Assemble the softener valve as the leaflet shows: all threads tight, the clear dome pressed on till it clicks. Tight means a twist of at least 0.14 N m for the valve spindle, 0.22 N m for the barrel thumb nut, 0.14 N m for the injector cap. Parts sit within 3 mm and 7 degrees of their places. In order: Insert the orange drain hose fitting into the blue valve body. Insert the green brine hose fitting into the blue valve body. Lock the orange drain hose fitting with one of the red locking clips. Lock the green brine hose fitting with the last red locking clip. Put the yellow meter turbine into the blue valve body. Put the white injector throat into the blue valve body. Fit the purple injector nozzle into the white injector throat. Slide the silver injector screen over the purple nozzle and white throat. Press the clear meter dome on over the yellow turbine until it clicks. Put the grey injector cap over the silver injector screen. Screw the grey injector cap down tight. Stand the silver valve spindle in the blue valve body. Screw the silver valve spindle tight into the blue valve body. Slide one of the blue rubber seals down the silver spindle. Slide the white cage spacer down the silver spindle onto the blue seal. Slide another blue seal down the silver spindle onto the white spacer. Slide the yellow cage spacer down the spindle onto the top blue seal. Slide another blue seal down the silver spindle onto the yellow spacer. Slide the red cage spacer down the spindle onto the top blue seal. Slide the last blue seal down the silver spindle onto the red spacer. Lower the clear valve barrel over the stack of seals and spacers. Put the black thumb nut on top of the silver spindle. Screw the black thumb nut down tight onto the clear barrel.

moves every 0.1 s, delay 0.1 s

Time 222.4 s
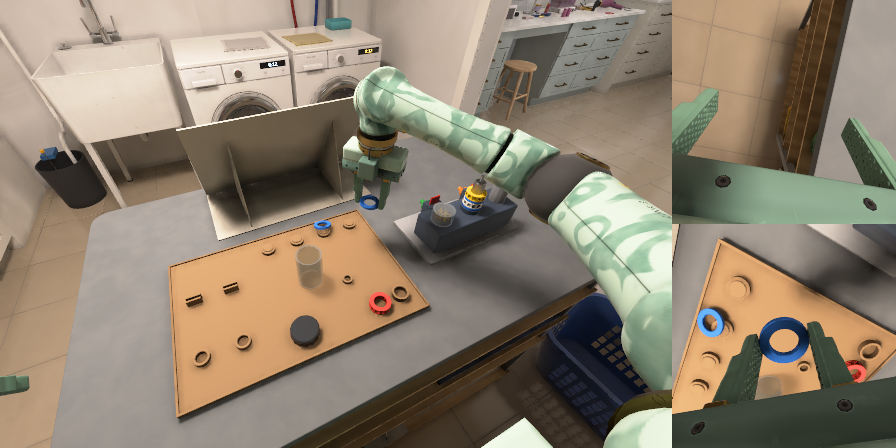C544 R521600371500600501591500458041e578558328 L376614281482591538590500543110e377570188 E475544

R565479509500511500500
R565479509500511500500
R565479508500511500500
R564479508500510499500
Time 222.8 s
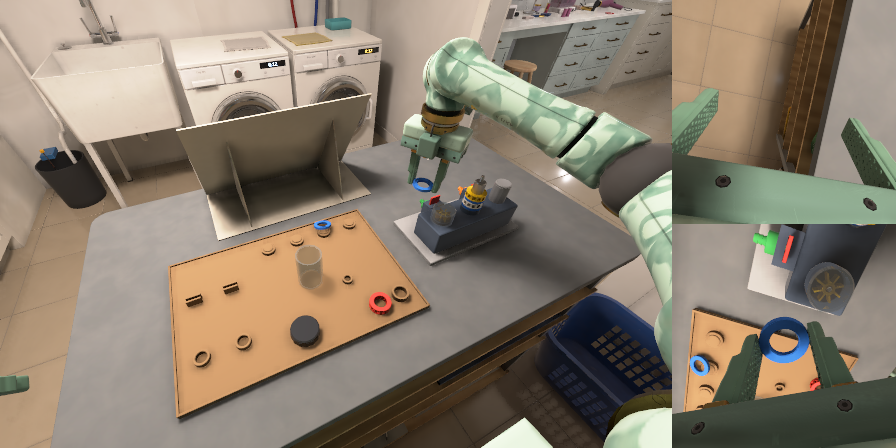C544 R548591375499600501583501444041e595552322 L376614281482591538590500543110e376570188 E475544

R560481508500510499500
R553487507500509500500
R534500505500506500500
R515512502
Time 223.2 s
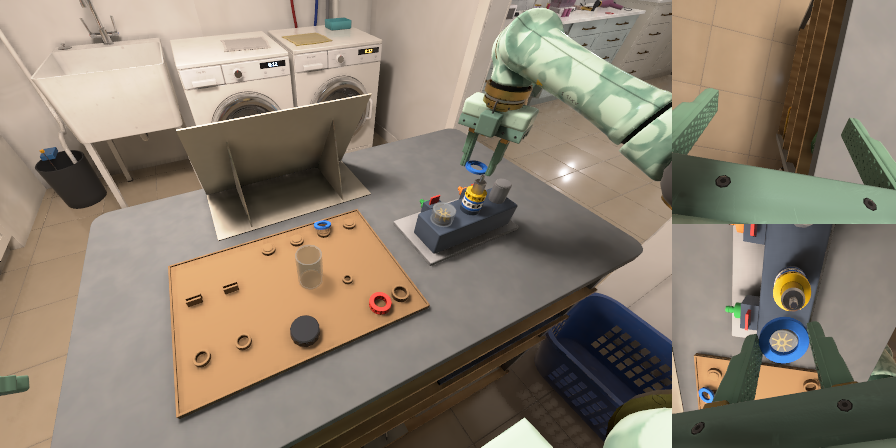C544 R573584379499600500574501433041e605546316 L376614281481591538590500543110e376570188 E475544

R502511501
R500504500
hold
hold
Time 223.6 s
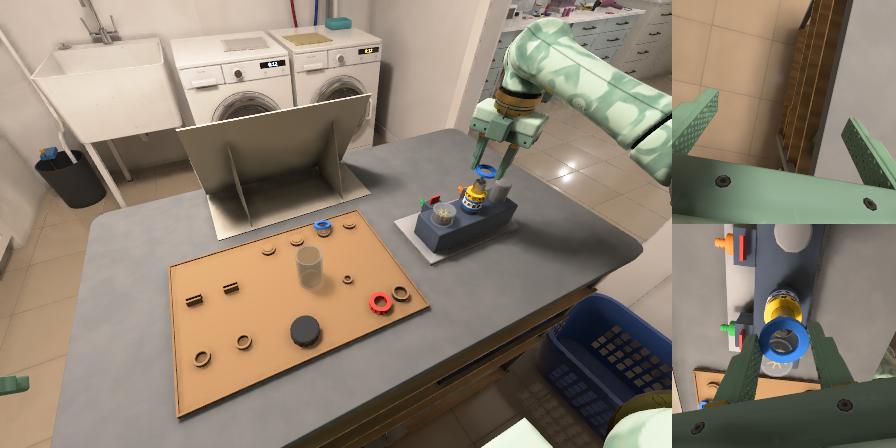C544 R577587380500600500572500431041e606547315 L377614280481591538590500543110e377570188 E475544

R499505500499500499500
R499510500
R499513500499499499500
R500513500499499499500
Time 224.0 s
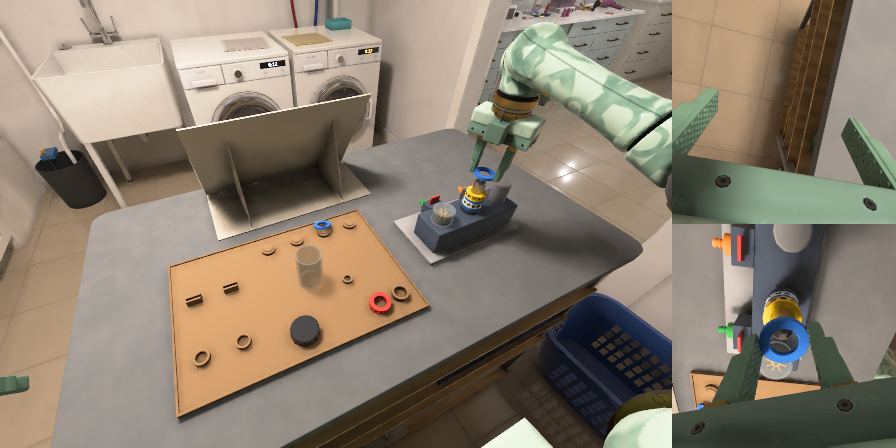C544 R577589380501600499572499431041e606548315 L376614281481591538590500543110e377570188 E475544

R500513500e497510501
R500514500e499509499
R501513499
R501510499
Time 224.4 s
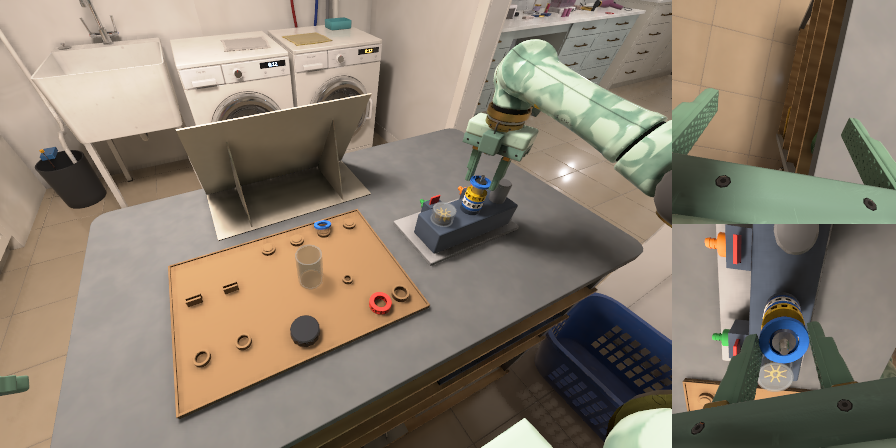C544 R577595380501600498573498432041e605551315 L377614280481591538590500543110e377570188 E475544

R500508499
R500507500
hold
hold
